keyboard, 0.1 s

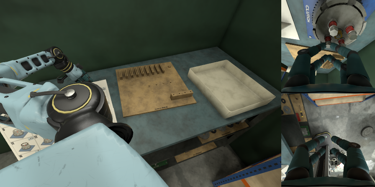R 462 363 -100, 0 100 0, 25 0 -97, 15, tips 19 -16 131, 19 15 131, -19 16 131, -19 -16 131. L -294 516 535, 36 91 22, -51 0 86, 6, tips 19 11 129, 19 -11 130, -19 -6 130, -19 4 130. Base. Head 58 49. Camera 637, 0 75 66, 100 0 0

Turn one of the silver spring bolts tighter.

L> x6
